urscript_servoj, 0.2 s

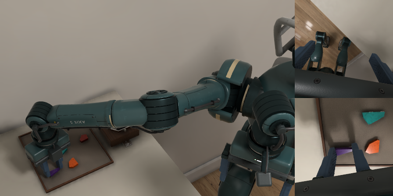R joints 115 12 111 71 58 75 35, 420 -591 27, 0 -1 -100, -94 34 0, 32. L joints 140 -4 -108 58 143 -100 59, 412 -59 275, 0 0 -100, 0 -100 0, 110. Torso joints 246. Base. Camera 956 -29 984, -66 -32 -68, -45 89 0
servoj([2.0017, 0.2083, 1.9298, 1.2454, 1.0104, 1.3120, 0.6111]) # right
rq_move(181) # right
servoj([2.4443, -0.0780, -1.8936, 1.0152, 2.4986, -1.7538, 1.0327]) # left
rq_move(0) # left
set_torso([0.246])
set_base([0.000, 0.000, 0.0000])

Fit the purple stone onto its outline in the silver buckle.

servoj([2.0531, 0.1840, 1.8955, 1.3111, 0.9905, 1.3281, 0.5692]) # right
rq_move(189) # right
servoj([2.4451, -0.0770, -1.8934, 1.0171, 2.4987, -1.7532, 1.0334]) # left
set_base([0.000, 0.000, -0.0001])
